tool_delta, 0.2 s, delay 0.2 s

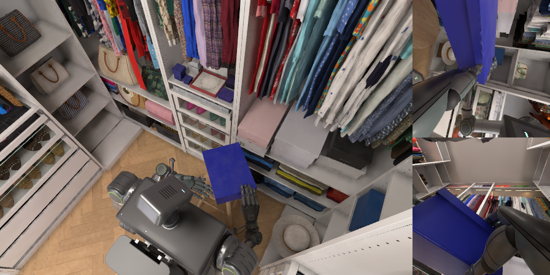R 135 1330 437, -14 6 99, -1 -100 5, 111, tips 17 -10 147, 25 122 149, 4 115 151, -15 116 146, -33 117 126. L -130 1257 421, 40 -49 -77, -82 -56 -8, 35, tips 66 -123 88, 32 -170 116, 6 -182 121, -21 -172 116, -47 -143 105. Camera 2107, -4 86 51, 100 5 0

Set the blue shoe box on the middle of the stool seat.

R502429509501494501486t502529504i500491502m501489500r500495501l500501500 L464461447494494495501i500500500m500500500r500500500l499498496
